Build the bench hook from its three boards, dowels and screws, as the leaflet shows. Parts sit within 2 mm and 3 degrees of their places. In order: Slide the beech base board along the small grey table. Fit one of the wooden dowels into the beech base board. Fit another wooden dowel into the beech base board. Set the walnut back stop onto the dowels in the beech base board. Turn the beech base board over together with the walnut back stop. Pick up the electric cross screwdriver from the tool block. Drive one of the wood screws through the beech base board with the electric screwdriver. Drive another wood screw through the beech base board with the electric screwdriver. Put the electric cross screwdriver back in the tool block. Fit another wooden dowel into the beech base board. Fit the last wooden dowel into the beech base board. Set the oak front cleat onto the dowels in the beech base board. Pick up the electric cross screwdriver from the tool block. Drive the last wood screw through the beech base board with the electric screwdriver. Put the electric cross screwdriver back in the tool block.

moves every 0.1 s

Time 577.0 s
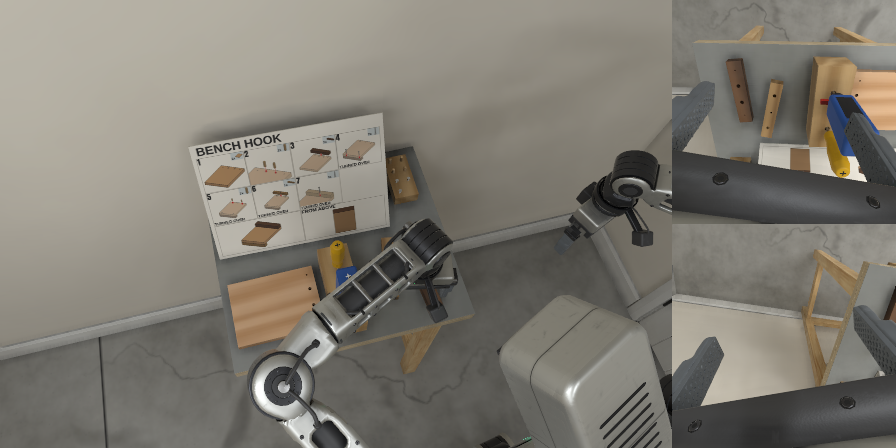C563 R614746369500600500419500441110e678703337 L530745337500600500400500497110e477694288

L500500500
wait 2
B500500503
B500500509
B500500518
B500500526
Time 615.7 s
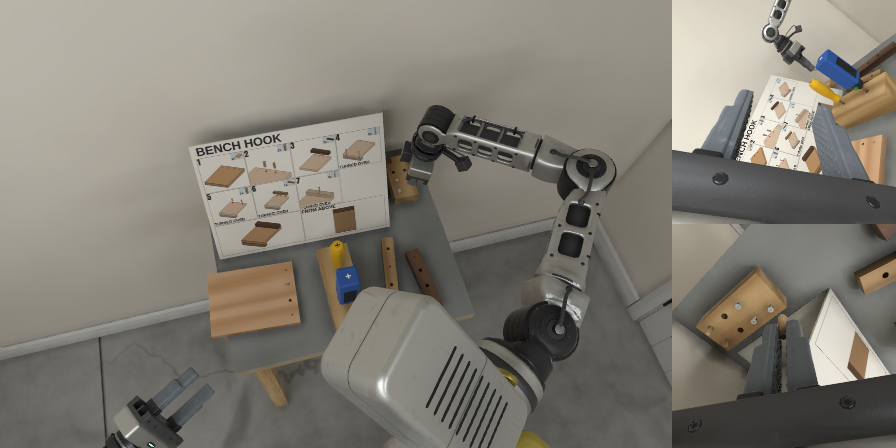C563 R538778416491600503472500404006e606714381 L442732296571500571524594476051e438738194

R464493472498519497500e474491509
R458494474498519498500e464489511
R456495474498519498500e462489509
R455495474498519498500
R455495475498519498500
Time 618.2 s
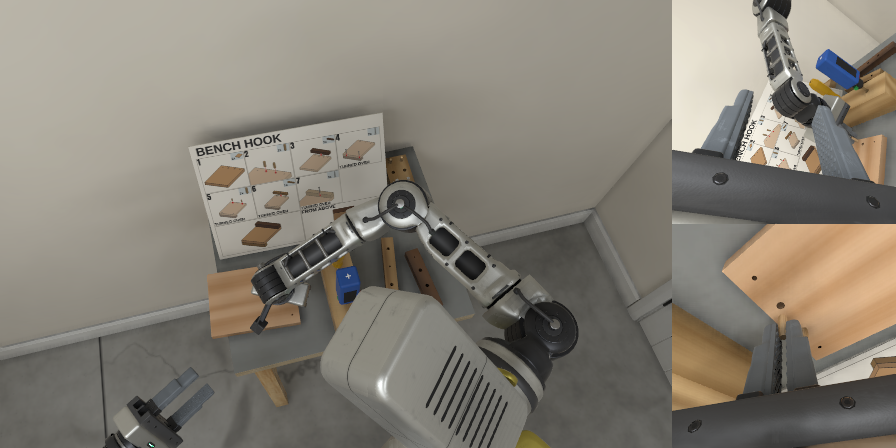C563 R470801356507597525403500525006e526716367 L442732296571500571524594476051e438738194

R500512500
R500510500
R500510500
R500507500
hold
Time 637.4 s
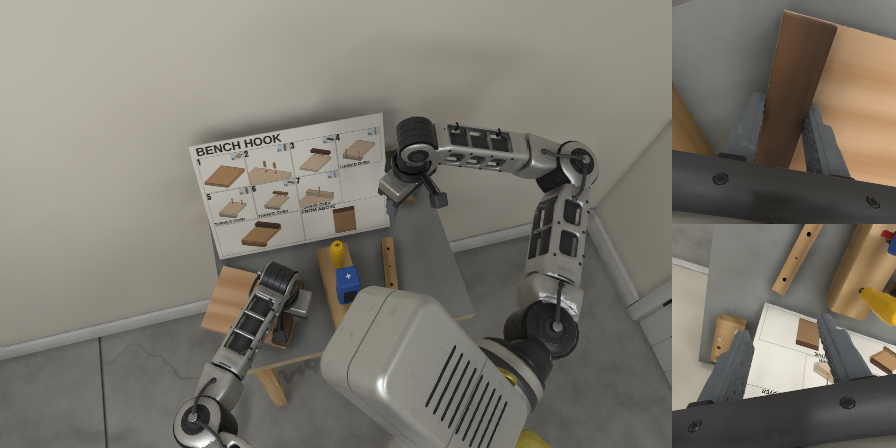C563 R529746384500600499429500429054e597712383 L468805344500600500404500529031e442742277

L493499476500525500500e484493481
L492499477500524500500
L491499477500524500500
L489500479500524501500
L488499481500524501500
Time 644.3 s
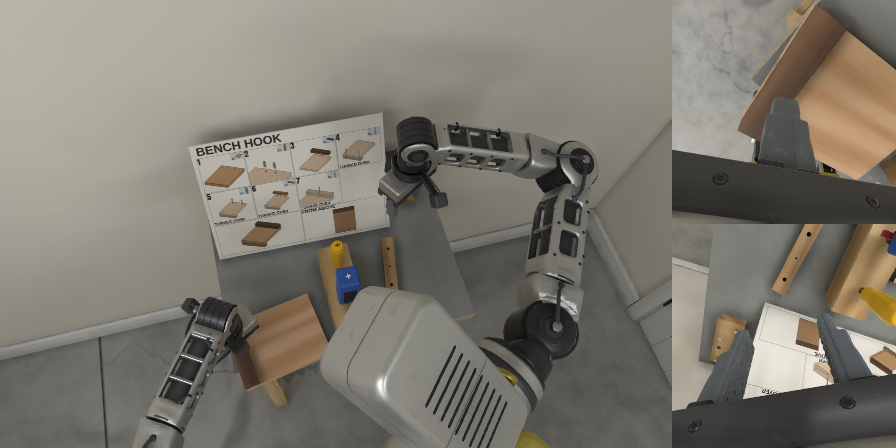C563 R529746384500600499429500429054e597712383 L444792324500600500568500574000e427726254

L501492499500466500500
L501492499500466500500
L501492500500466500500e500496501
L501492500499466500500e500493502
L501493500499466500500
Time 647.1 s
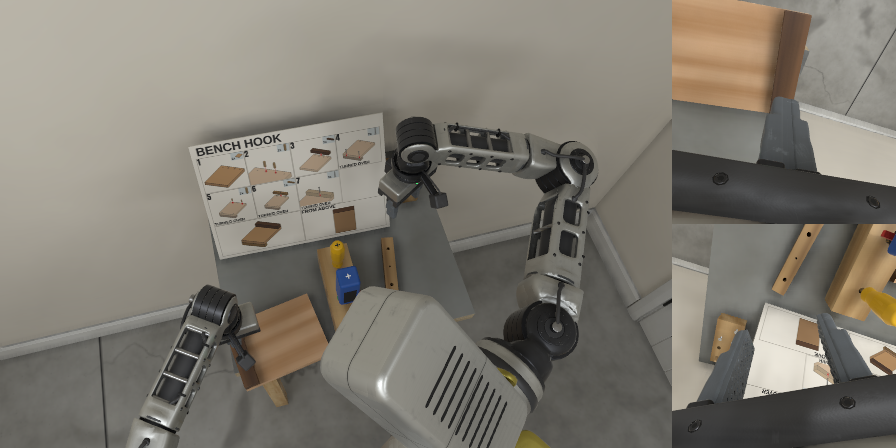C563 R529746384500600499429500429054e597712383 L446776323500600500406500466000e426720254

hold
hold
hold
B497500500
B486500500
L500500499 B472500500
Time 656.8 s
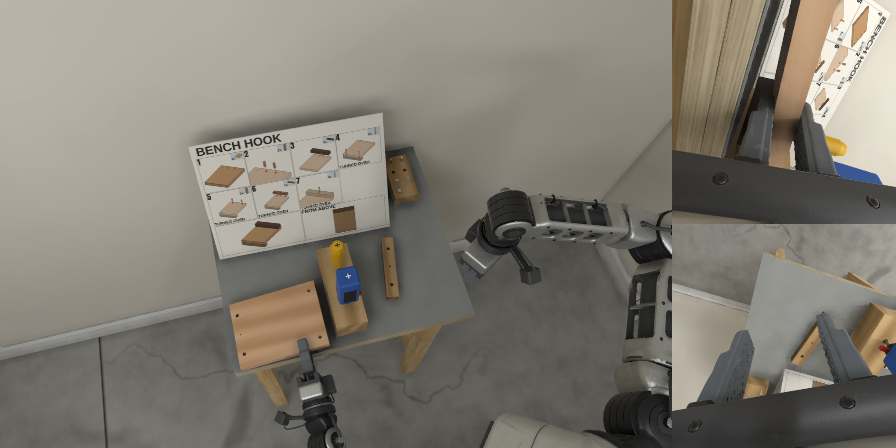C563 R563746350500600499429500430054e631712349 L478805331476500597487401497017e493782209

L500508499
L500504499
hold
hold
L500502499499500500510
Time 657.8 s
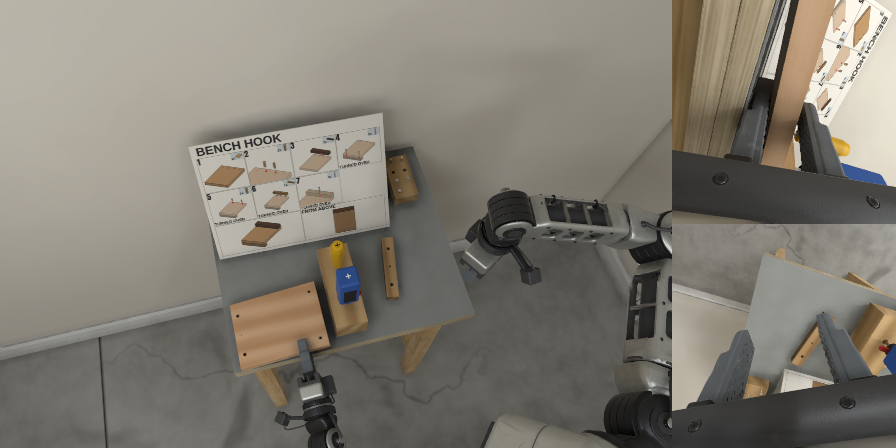C563 R563746350500600499429500429054e631712349 L478805331475500597488401497025e492782209

L504501486
L506500474
L507499469
L508497469
L508485469
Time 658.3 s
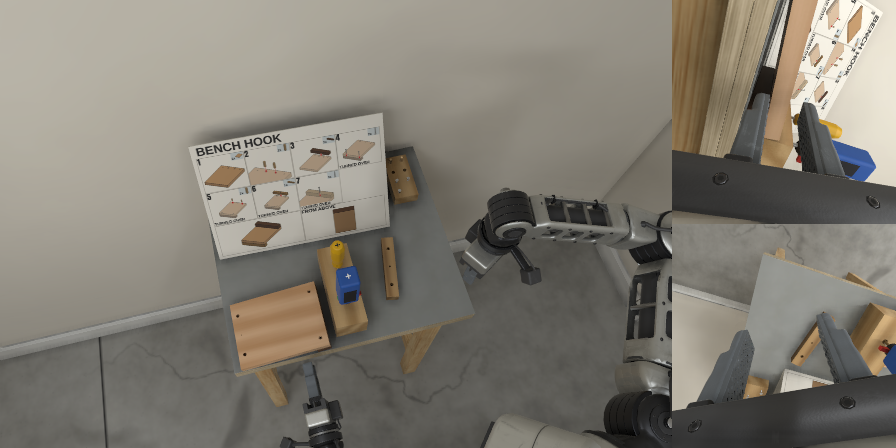C563 R563746350500600499429500429054e631712349 L481804316475501597488401497025e493783196

L508473470500500499497
L508475478497500495500e498494472
L508483487495501491500e484487485
L509488493493501488496e473480495
L509493497489501484500e464472505
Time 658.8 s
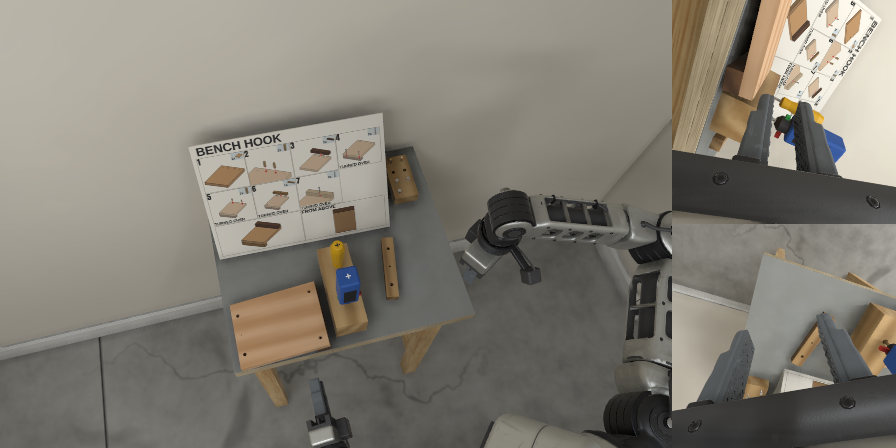C563 R563746350500600499429500430054e631713349 L486794307477513596472404506018e488777184

L511497500486502479500e463468512
L512499501484502476495e466468516
L515499501483502474500e469468519
L517498501481502472496
L517497500480502471500
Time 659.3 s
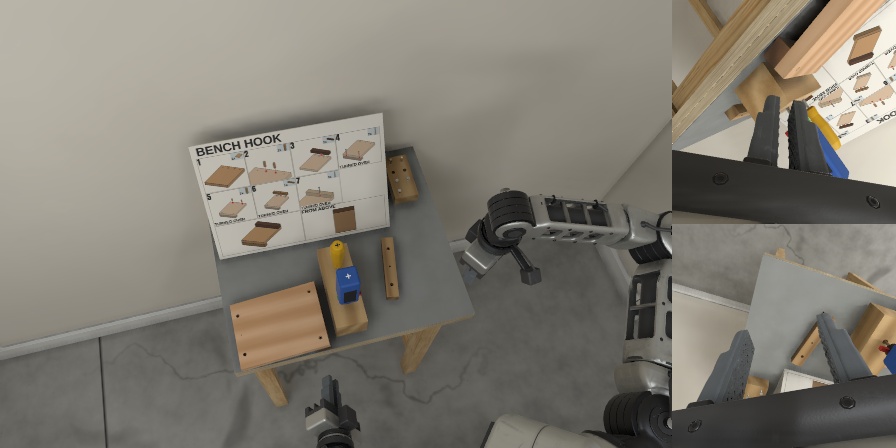C563 R563746350500600499429500429054e631713349 L494792308495549587433434534009e470760193

L518496500480502470500
L518496500481502470500
L519494500481502471491
L519493499481502471500
L516493499484502476500
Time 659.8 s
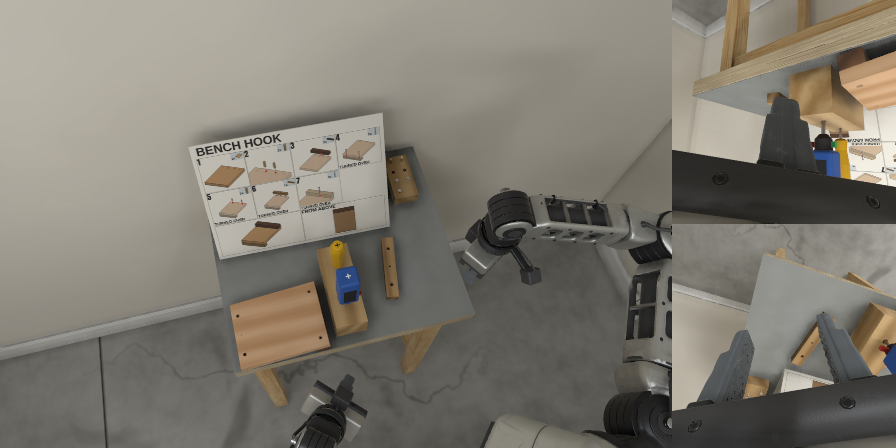C563 R563746350500600500429500429054e631713349 L503789308531569565414491550000e462744203

L509496500492501487500
hold
hold
hold
B503500501
B513500506
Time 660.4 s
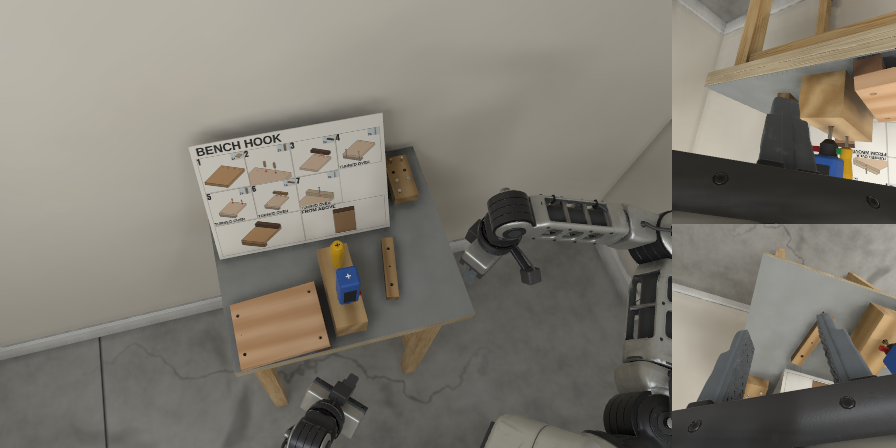C563 R562746350500600500429500429054e631713350 L504789308536570562414499551000e462743206

B526500512
B540501518
B550501523
B556501527
L499500500 B559501528
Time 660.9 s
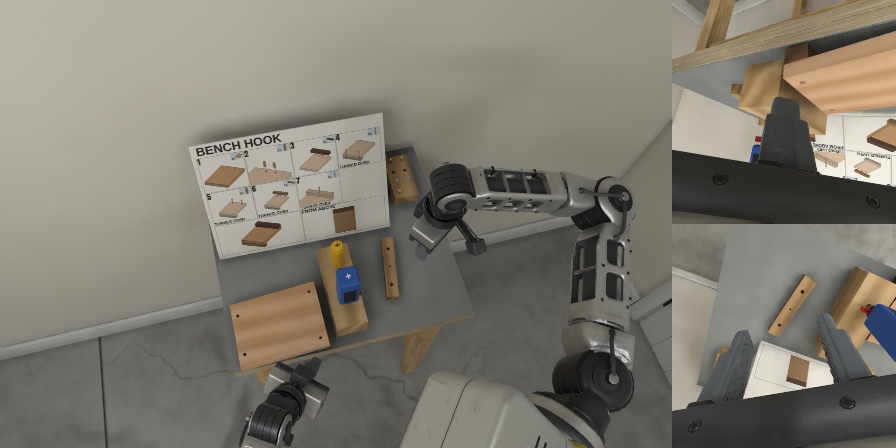C563 R537746364500600500435500424054e606713368 L483789317532570564410499545000e447743212

R499500500 B558502527
B553502525
B544501521
B532500516
R503499500 L502499500500500500500 B518500509
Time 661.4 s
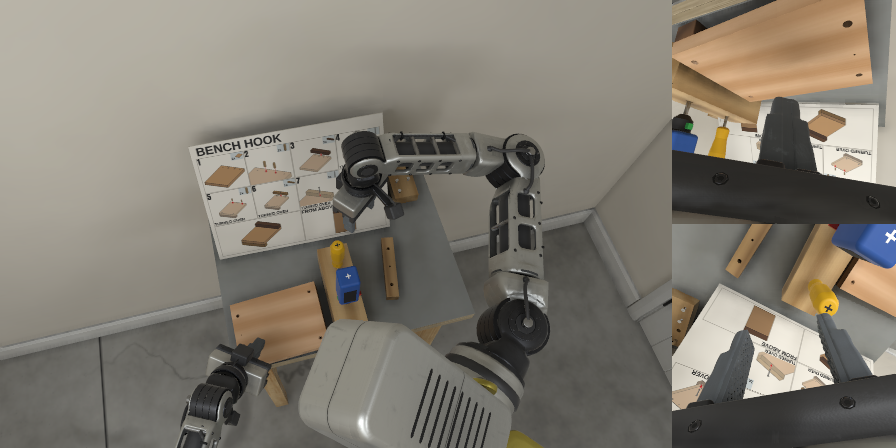C563 R505746378501600499441500419054e574713388 L455789327526570567407500537000e430743219

R503499499 L502499499
hold
hold
hold
hold
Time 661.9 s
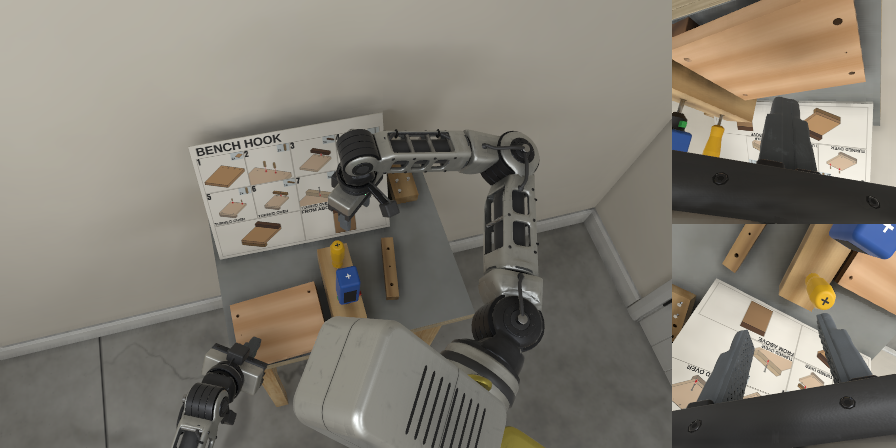C563 R505746378500600500442500419054e573713389 L454789327526570567407500536000e429743219

hold
hold
R499499485500510500503 L501511503
R497499471500519500505 L502523506500499500500
R496498466500522500500 L503527506
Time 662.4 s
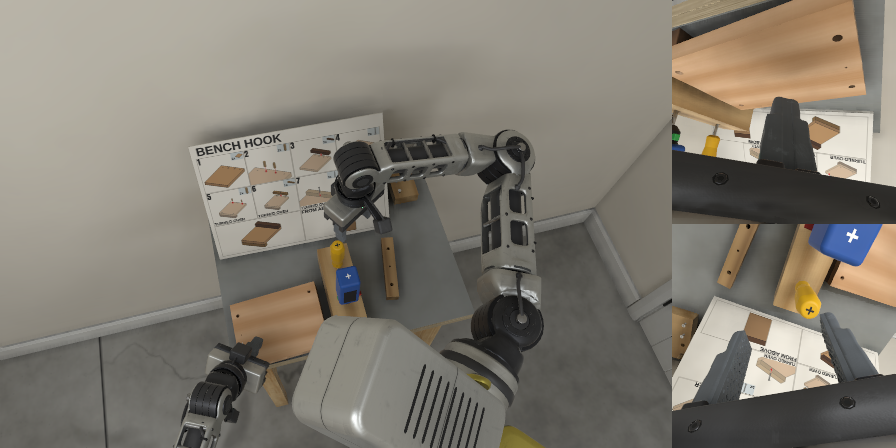C563 R504745370500600500428500431059e571712389 L455795328525570567406500535000e430746220

R497498465500523500500 L503526506500499500500
R497498465500523500500 L502522505500499500500
R497499466500523500505 L502518503500499500500
R497499466500523500500 L501513502
R497499468500521500500 L501510501
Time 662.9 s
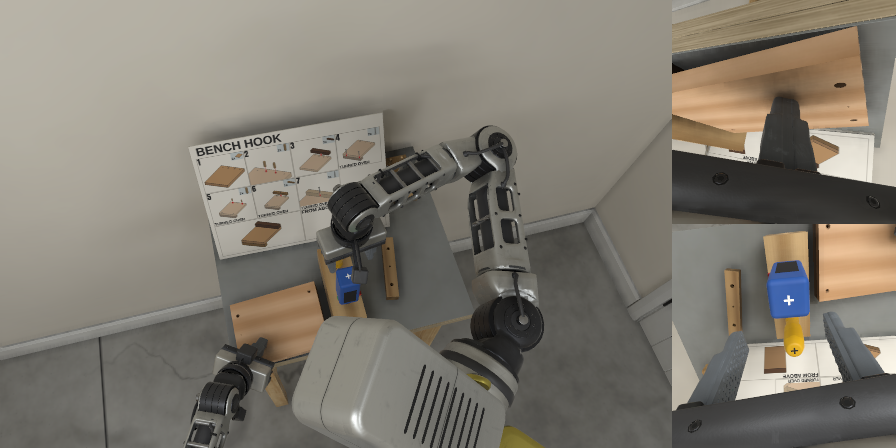C563 R502744351500600501405500467064e562709389 L456804330525569568406500534000e432752223

R498499481500513500500 L501507500
R499500495499505500500
hold
hold
R499500501500500500500
hold
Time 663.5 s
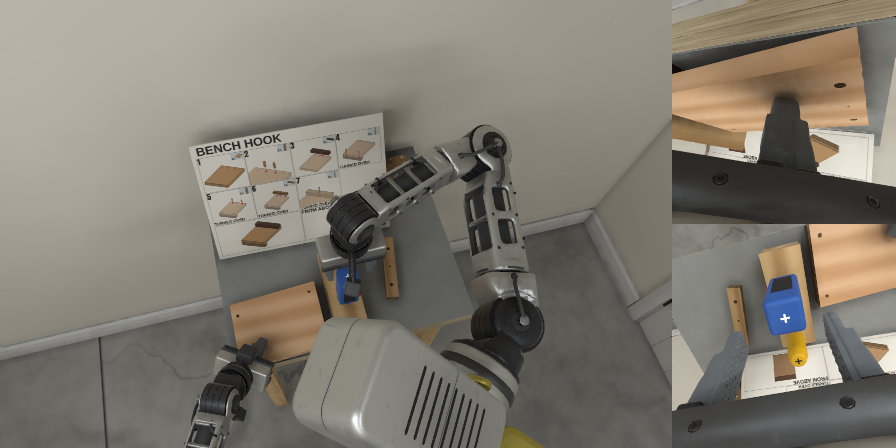C563 R502744348500600500403500475064e559708389 L456804330525569568406500534000e432752223

R499511503
R499531507500501500500e508510502
R499543508
R499544505
R499543502
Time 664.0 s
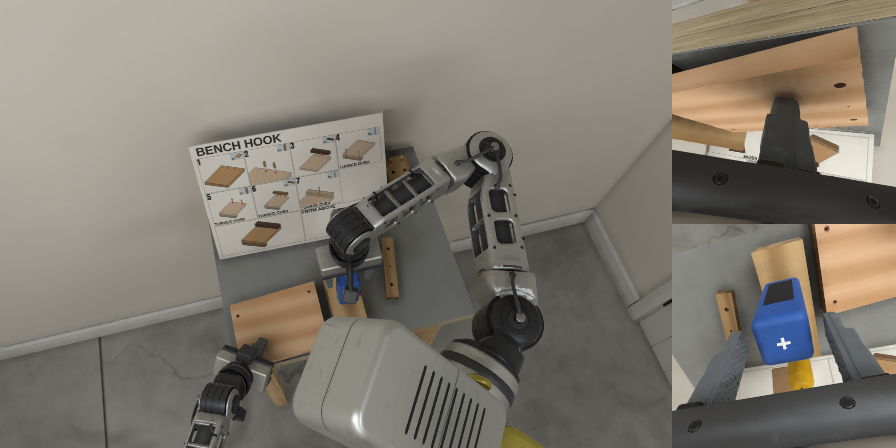C563 R502763350500600500403500476064e561714389 L456804330525569568406500534000e432752223

R500543500
R500532500
R500515501
hold
hold
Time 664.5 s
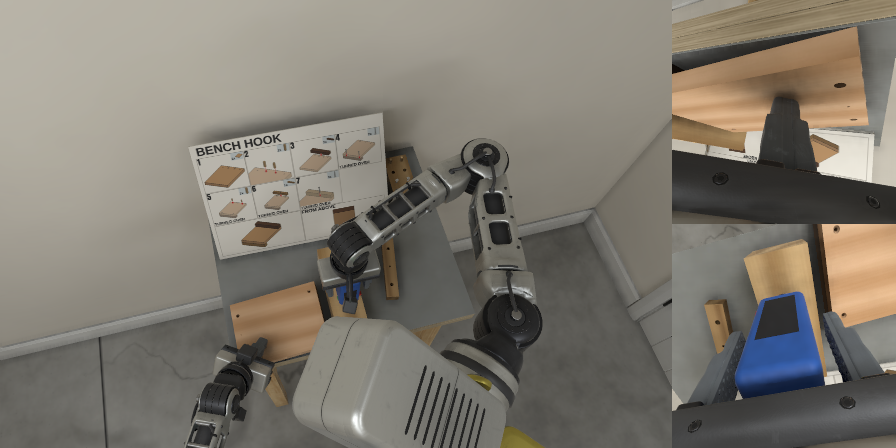C563 R502774350500600500403500476064e562720390 L456804330525569568406500534000e432752223

R499499500500501500460
R499500500500501500460
R499500501500500500460
R500500501500500500490
R500500501500500500490
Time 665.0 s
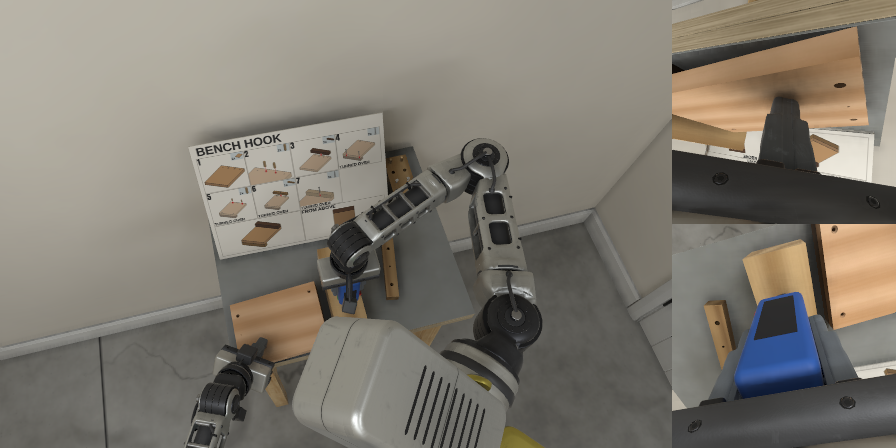C563 R502774350500600500403500477042e562720390 L456804330525569568406500534000e432752223

R500500501500500500490
hold
hold
hold
hold
hold
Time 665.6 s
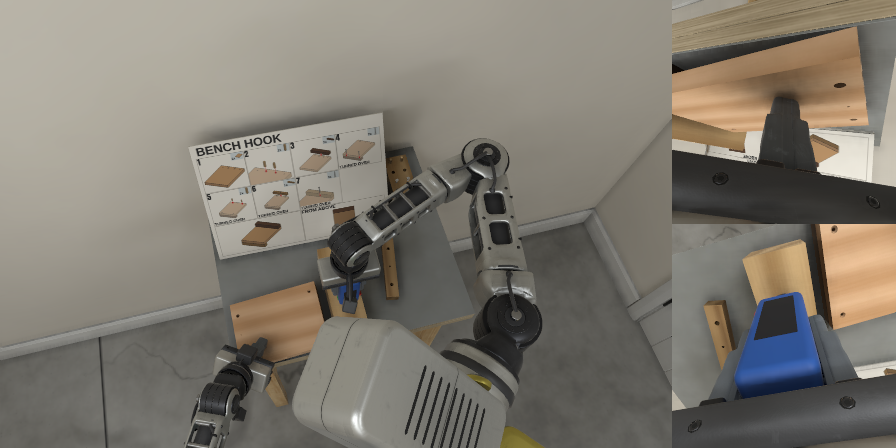C563 R502774350499600500403499477042e562720390 L456804330525569568406500534000e432752223

hold
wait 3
R500486501
R500473501
R500467501
R499466501
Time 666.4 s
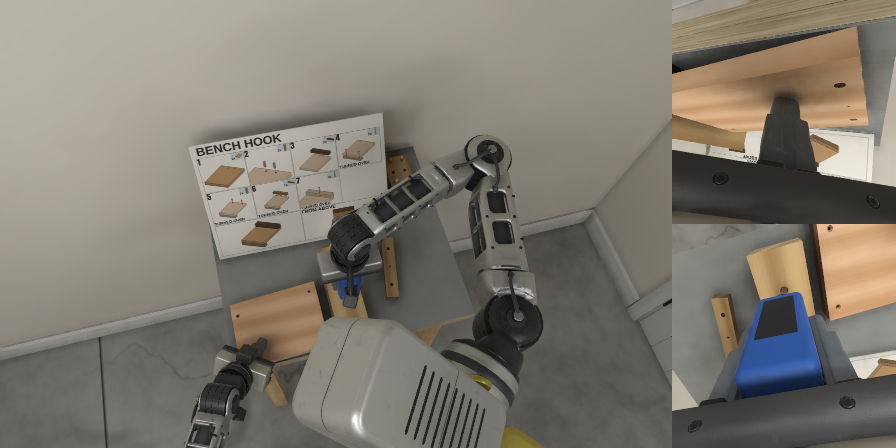C563 R502764350500600500403500477042e562716390 L456804330525569568406500534000e432752223

R499463501e498483499
R501461503500499500500e500481498
R511468510500494500500
R521478519500488500500
R530488528500483500500
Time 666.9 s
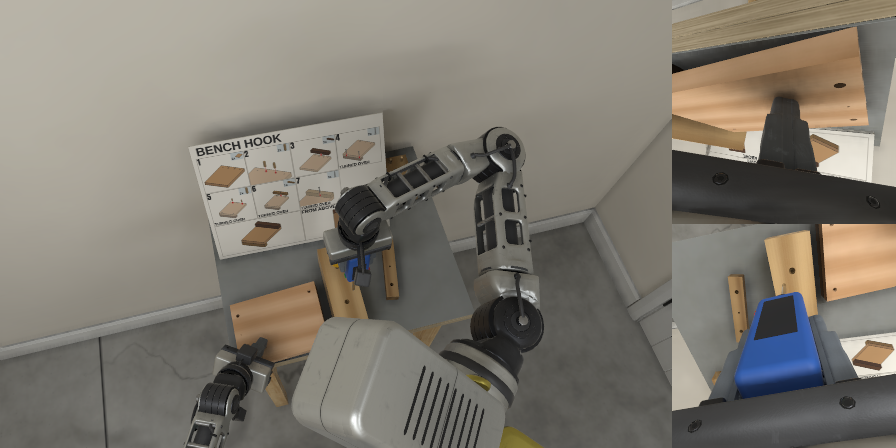C563 R507747355499600500405499468042e568710389 L456804330525569568406500534000e432752223

R533495533500481499500
R532500537500481499500
R527502540501482500500
R521505543501483500500
R516507546500484499500
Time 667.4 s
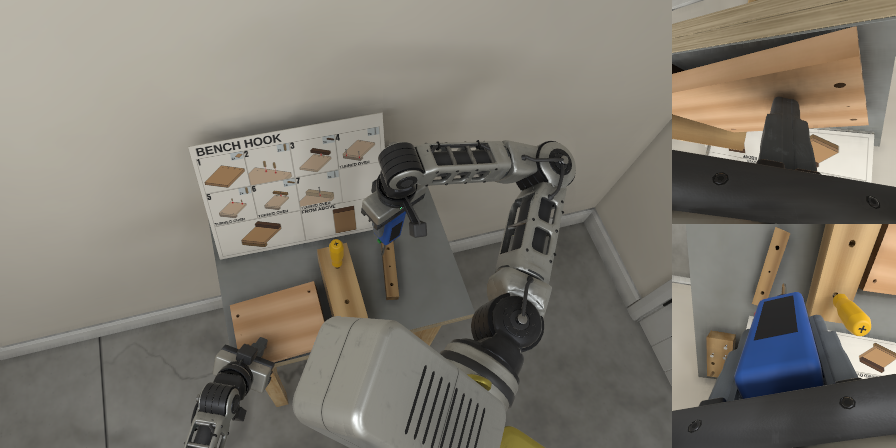C563 R522747375499600500422499437042e590715385 L456804330524569568406499534000e432752223

R513508548500485499500
R512509549501486500500
R511509549501486500500
R511509549500485500500
R510509549500485500500
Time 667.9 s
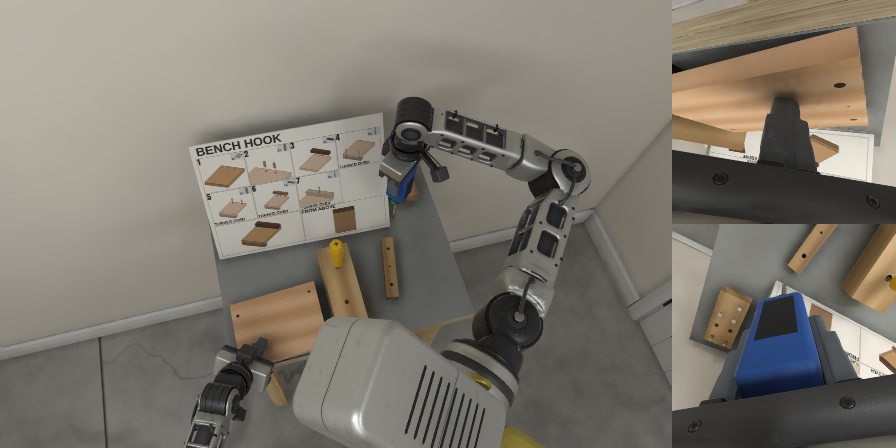C563 R529751401499600500442499418042e596718382 L456804330525569568406500534000e432752223

R510509549501485500500
R510509549501485500500
R509509546501487500500e490498503
R505505529501492500500
R501501510
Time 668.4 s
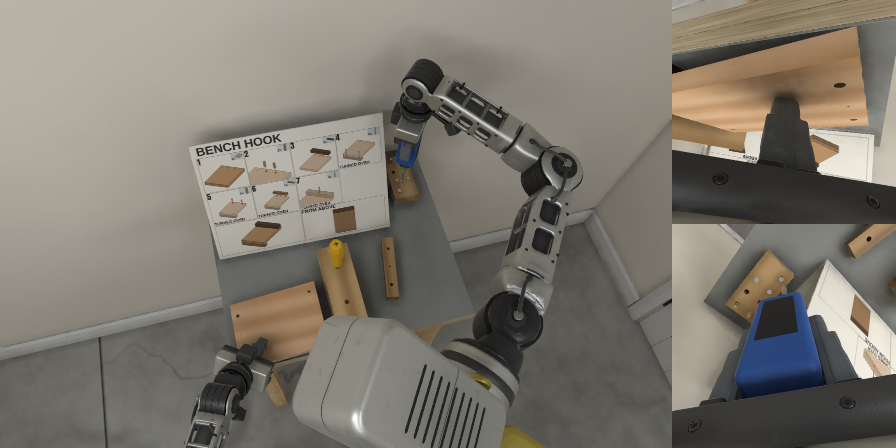C563 R535756424499600499463499407042e593717384 L456804330525569568406500534000e432751223

hold
hold
hold
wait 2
R498500501
hold
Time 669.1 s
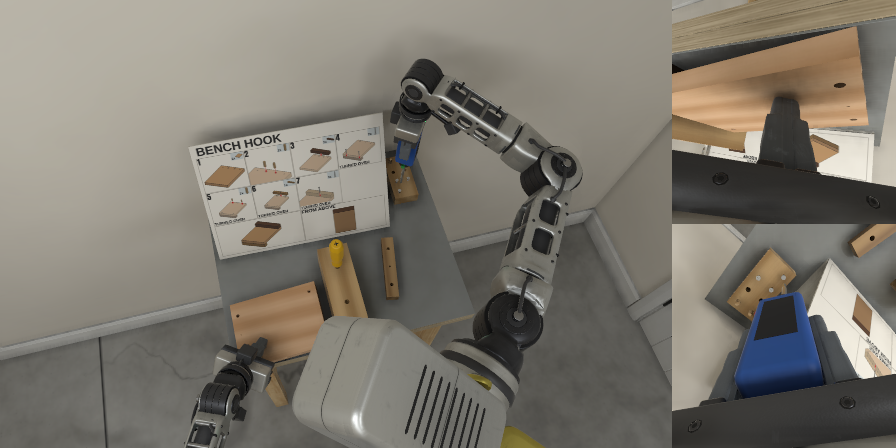C563 R534756425499600500464500407042e592717384 L456804330525569568406500534000e432752223

hold
hold
R500508500
R501516500
R501517500
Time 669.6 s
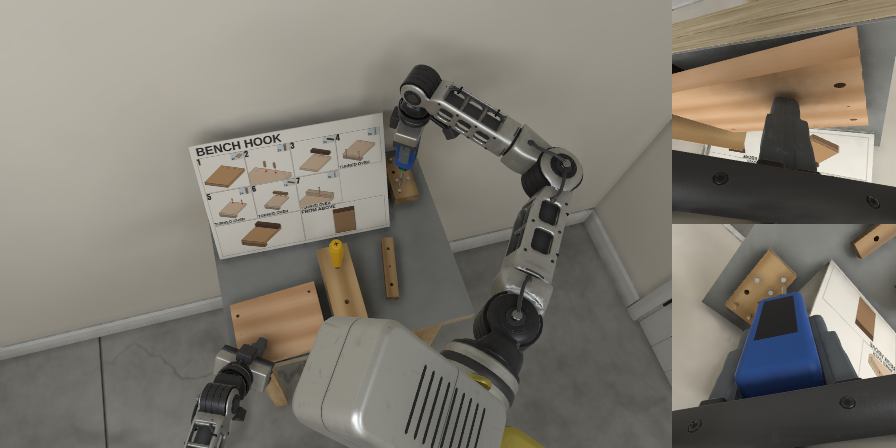C563 R535761424499600500464500407042e593718384 L456804330525569568406500534000e432752223

R500513500
R500510500
R500508501
R499508501
R499507500
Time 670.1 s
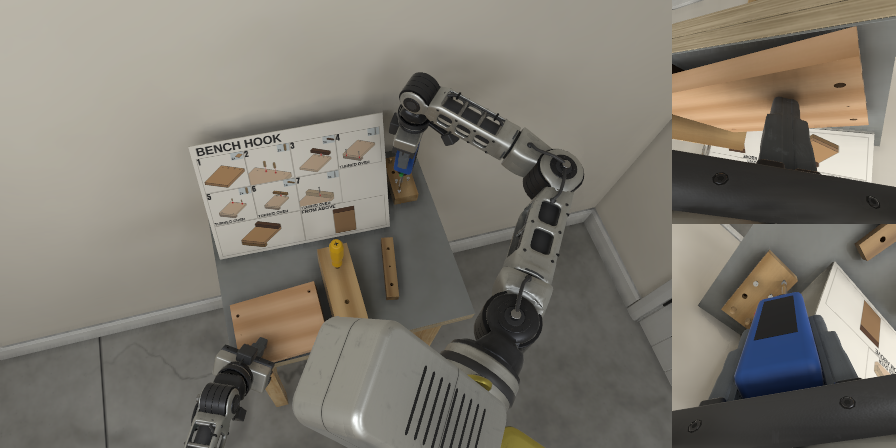C563 R535765424499600501463500407042e594719383 L456804330524569568406499534000e432752223

R500508500
hold
hold
hold
hold
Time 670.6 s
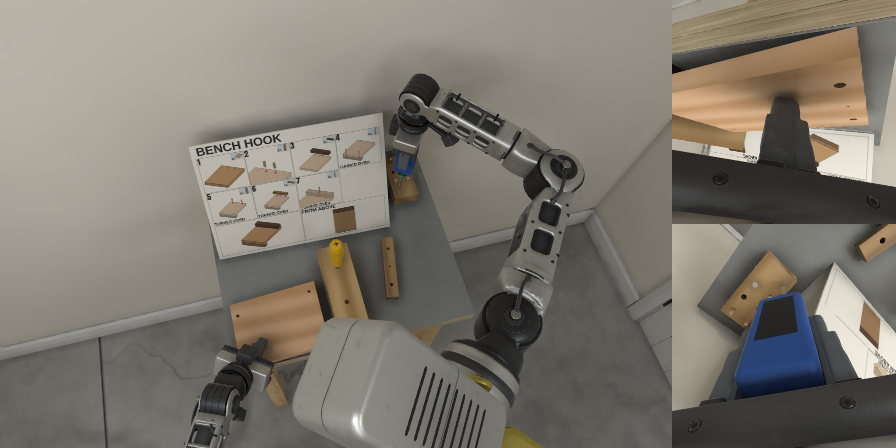C563 R535765424499600500464500407042e594719383 L456804330524569568406499534000e432752223

hold
hold
hold
hold
hold
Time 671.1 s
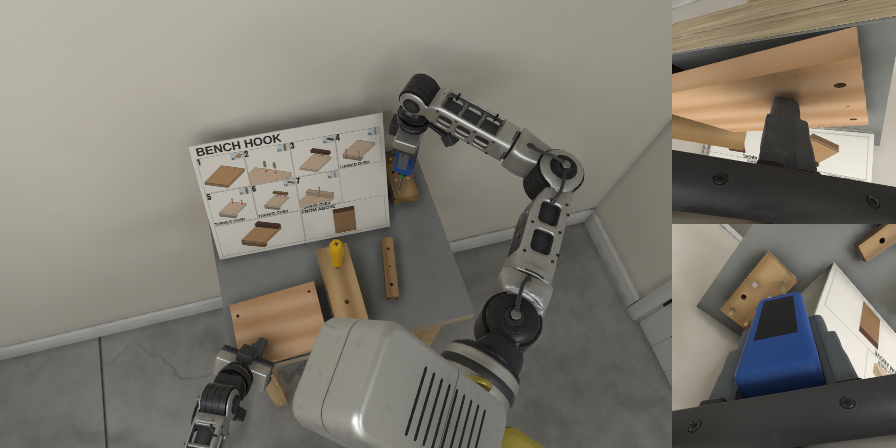C563 R535765424499600500464500407042e594719383 L456804330524569568406499534000e432752223

hold
R500491502
R499477501
R497465496
R494463489
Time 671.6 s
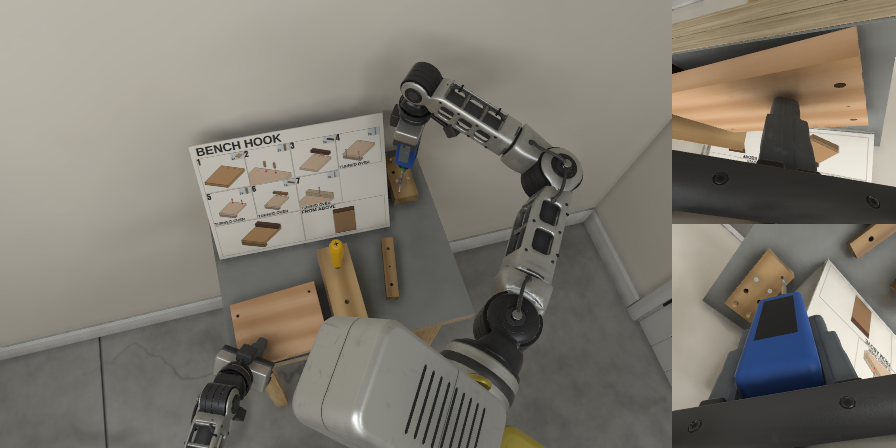C563 R534755423499600500463500407042e593718384 L456804330525569568406500534000e432752223

R487469476500502499500
R480476464500504499500
R474482460500504500500e490494503
R468487463499504500500e484492505
R461493467499504500500
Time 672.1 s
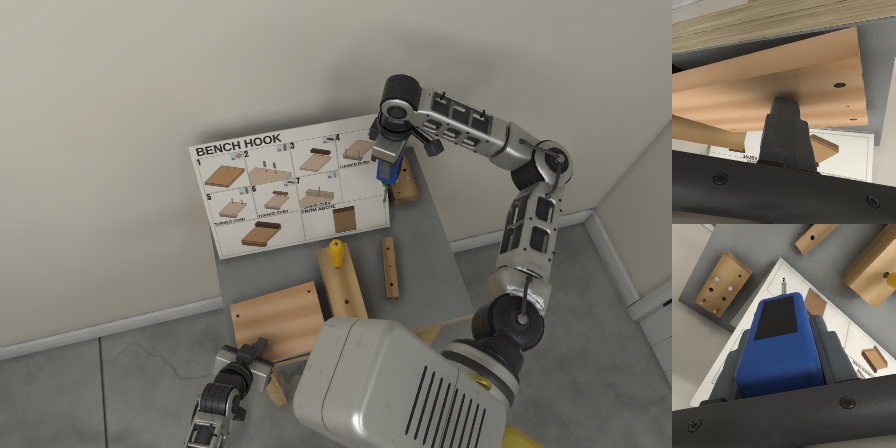C563 R521744404500600500457500410042e588715386 L456804330524569568406499534000e432752223

R456497470500505500500
R454499472500505500500
R454499472500504501500
R455499471500504501500
R456500470500505500500e460494501
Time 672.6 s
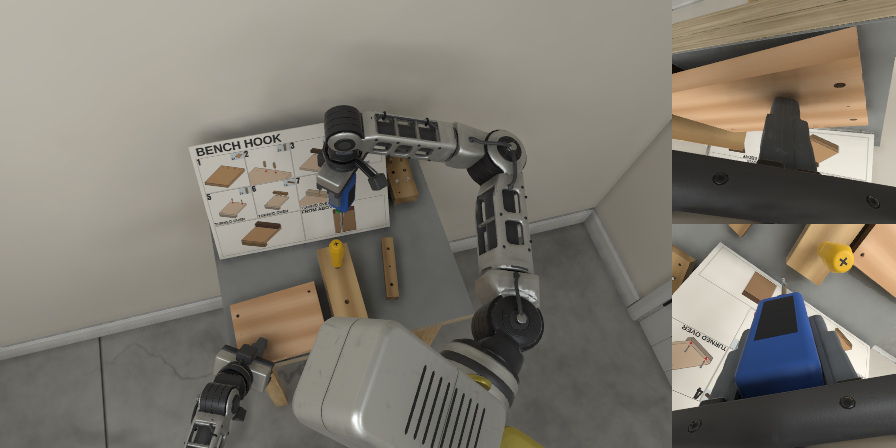C563 R496744388500600501449501414042e567712389 L456804330524569568406500534000e432752223

R459502468500505499500e459491498
R464503465500504498500e462487495
R469506461501503496500e461487492
R472507459501503494500e460486489
R475509457502503493500e459486486
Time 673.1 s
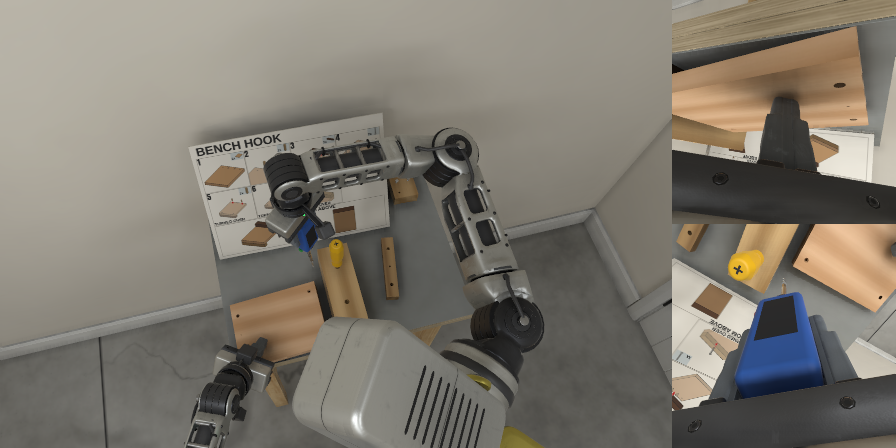C563 R478747366508600502443507418042e544706386 L456804330525569568406500534000e432752223

R478509459502502494500e461489484
R487505474501501497500
R496501492
hold
hold
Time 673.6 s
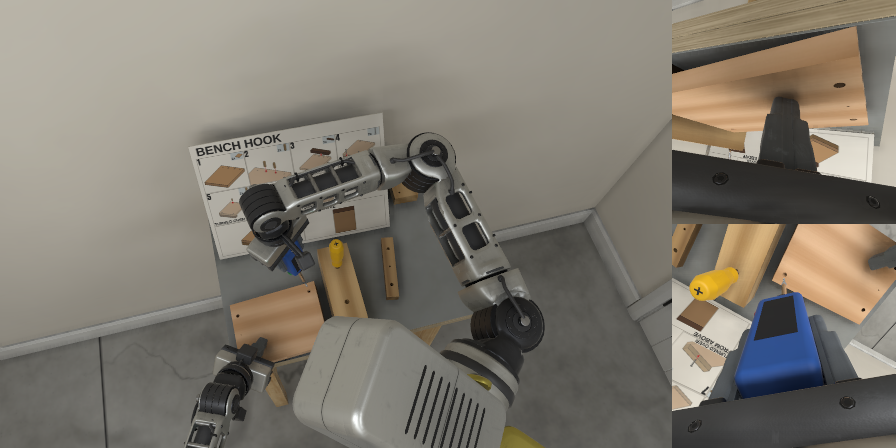C563 R474749357512599504442510419042e534703381 L456804330524569568406500534000e432752223

R499500501
hold
R500505501
R501515501
R501520501
R501516500
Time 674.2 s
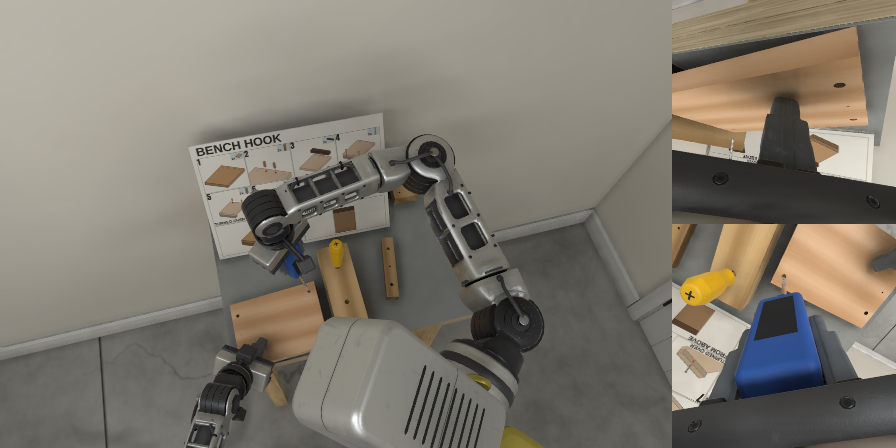C563 R474755357512599504442510419042e534706382 L456804330525569568406500534000e432752223

R501512501
R502512501
R502510500
hold
R499500501
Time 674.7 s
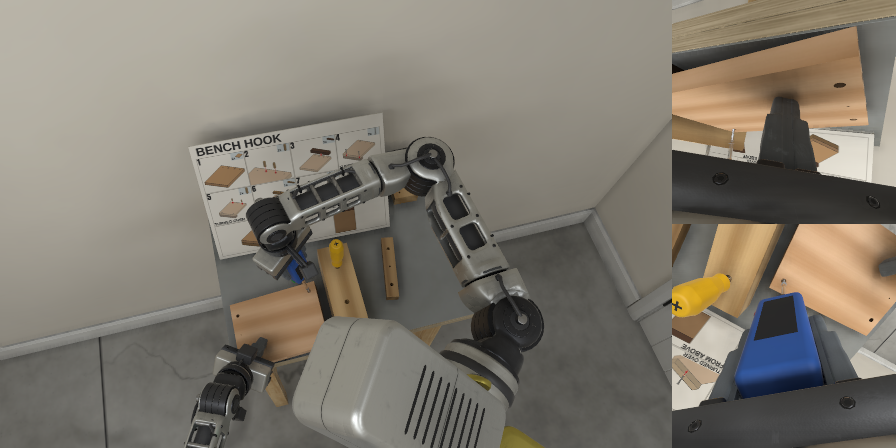C563 R475760357512599504443510419042e535709383 L456804330525569568406500534000e432752223

hold
hold
R500506501
R501512501
R502512501
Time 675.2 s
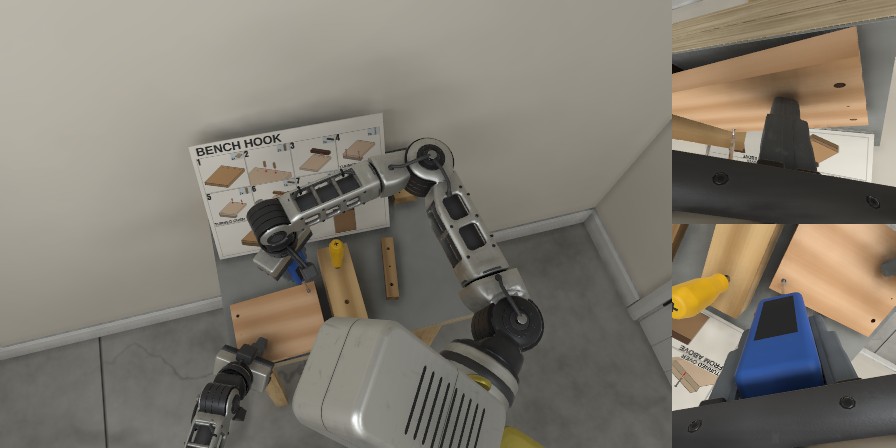C563 R475762357512599504442510419042e535710383 L456804330524569568406499534000e432752223

R502512501
hold
R501513501 L501507499
hold
hold
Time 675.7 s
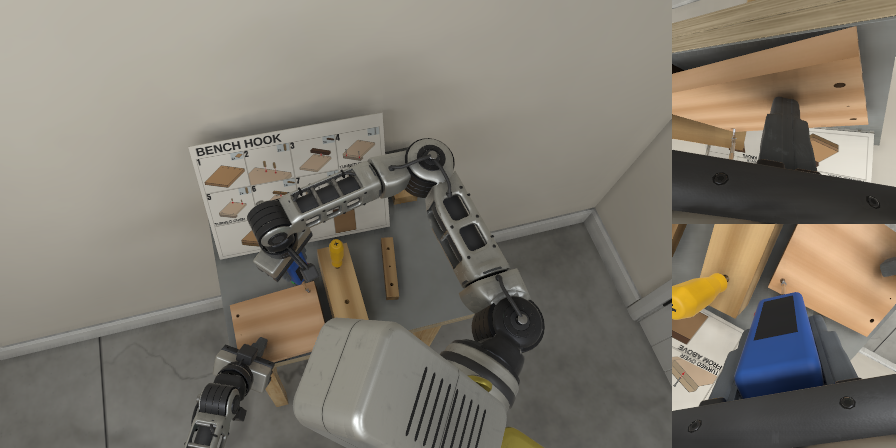C563 R475762357512599504443510419042e535710383 L456804330524569569406499534000e432752223

R502513502
hold
R501514502
hold
hold
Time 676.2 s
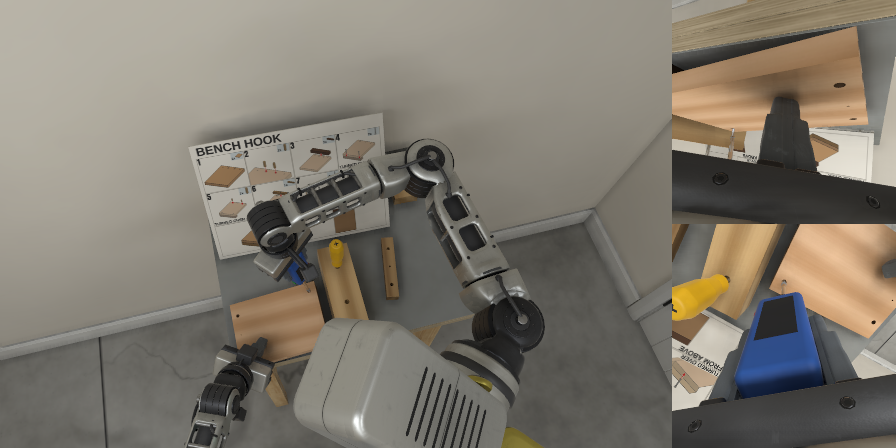C563 R475762357512599504443511419042e535710383 L456804330524569569406499534000e432752223

hold
R501513501
R501513501
R501513502
R501513502
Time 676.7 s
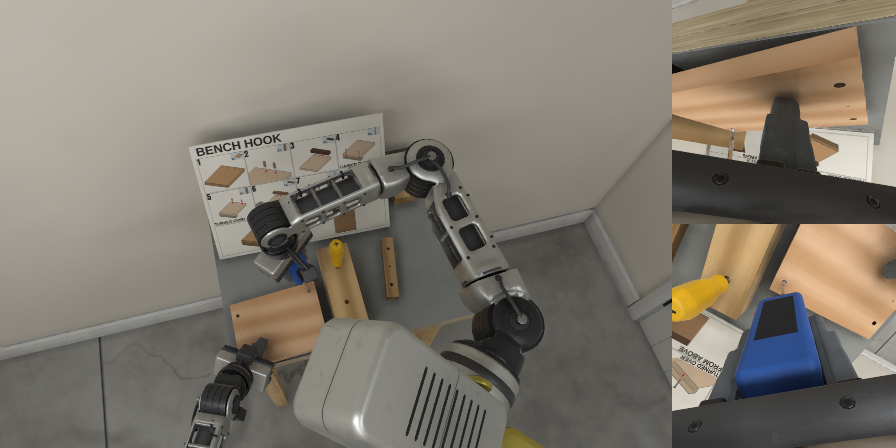C563 R475763357512599504443511418042e535710383 L456804330524569569406499534000e432752223

hold
hold
R501513502
hold
hold
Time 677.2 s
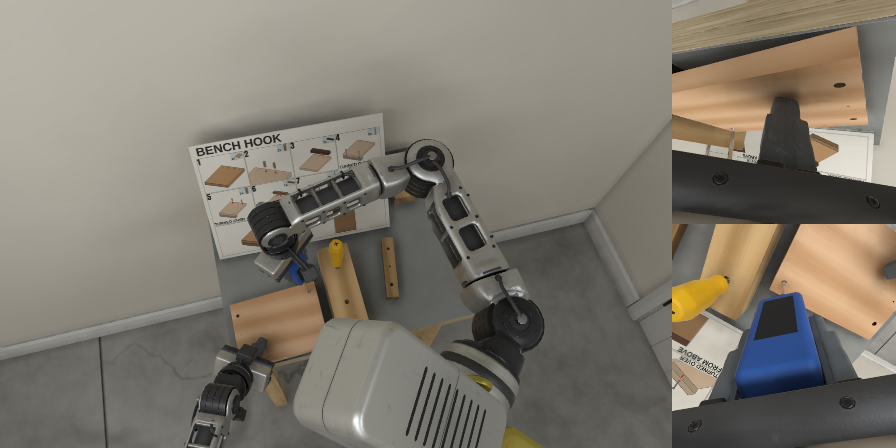C563 R475763357512599504443511418042e535711383 L456804330524569569406499534000e432752223

R501513501
hold
hold
R501512502
R501512502
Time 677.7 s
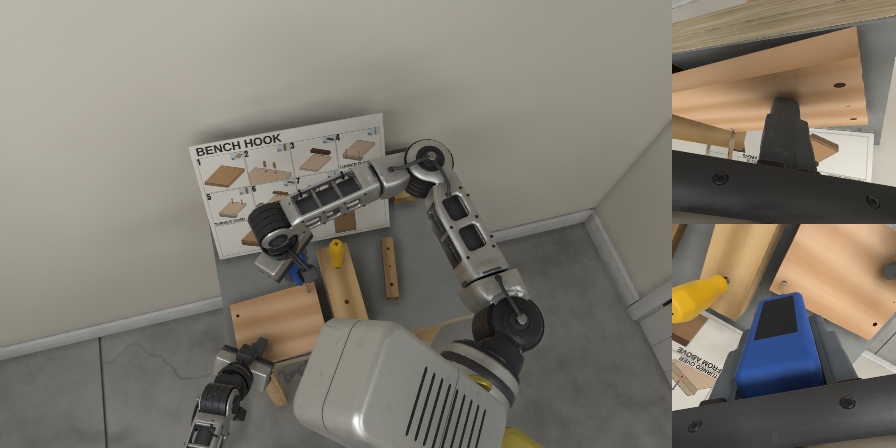C563 R475764357512599504443511418042e535711383 L456804330524569569406499534000e432752223

R501512502
R501512501
R501512501
hold
R501512502
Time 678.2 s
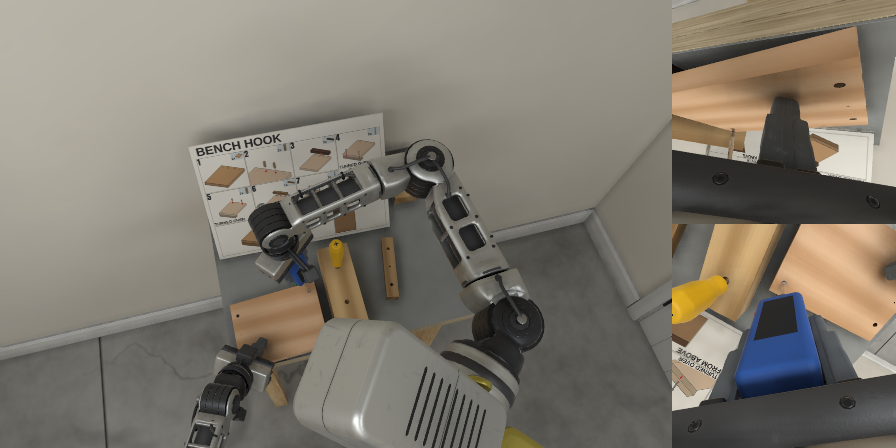C563 R475764357512599504443511418042e535711383 L456804330524569569406499534000e432752223

R501512502
hold
R501513501
hold
hold
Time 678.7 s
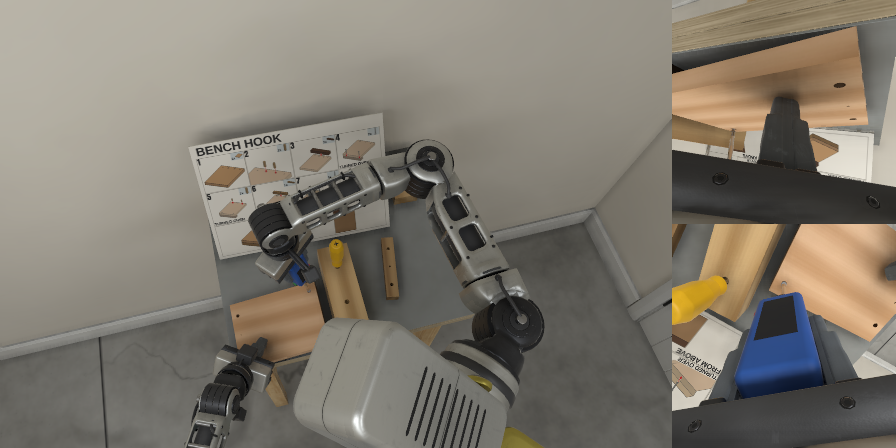C563 R476765357512599504444511418042e535711383 L456804330524569569406499534000e432752223

hold
R501513502
hold
hold
hold
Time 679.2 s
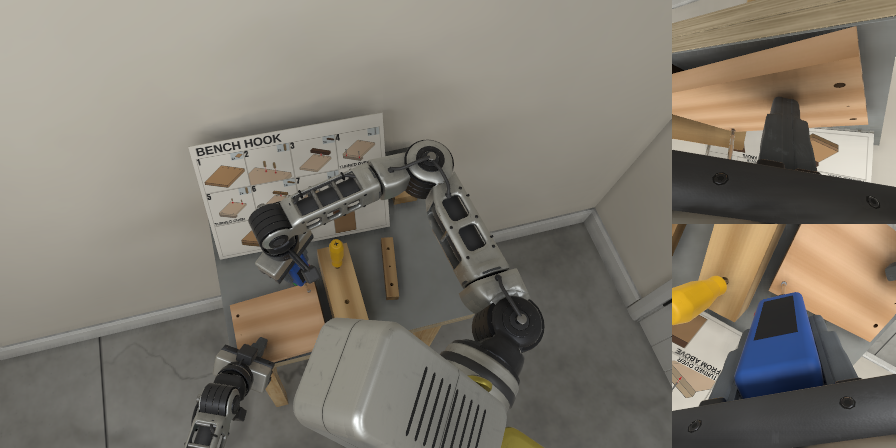C563 R476765357512599504444511418042e535711383 L456804330524569569406499534000e432752223

R501513502
hold
R501513501
hold
R501513501
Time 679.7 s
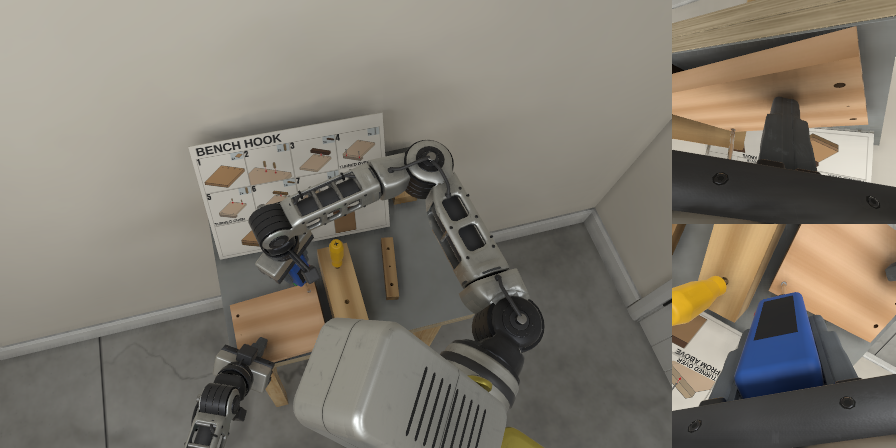C563 R476765357512599504444511418042e535711383 L456804330524569569406499534000e432752223

R501513502
R501513502
R501513502
R501514502
hold
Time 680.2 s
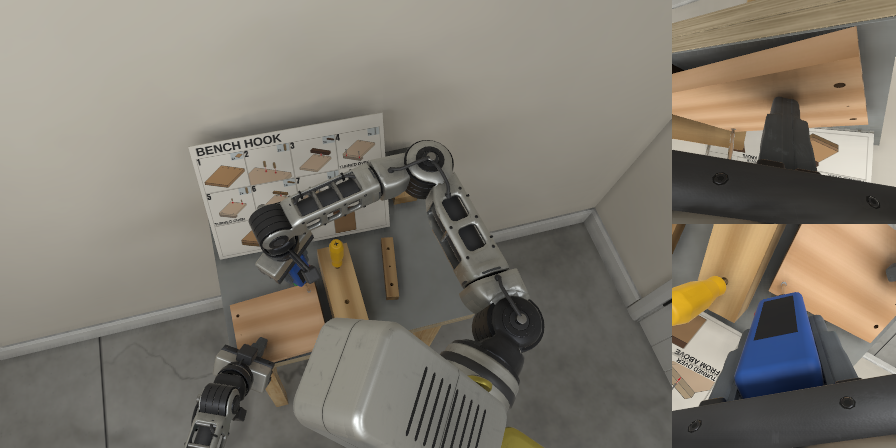C563 R476766357513599504444511418042e535712383 L456804330524569569406499534000e432752223

hold
R501514501
hold
R501514502
R501514502
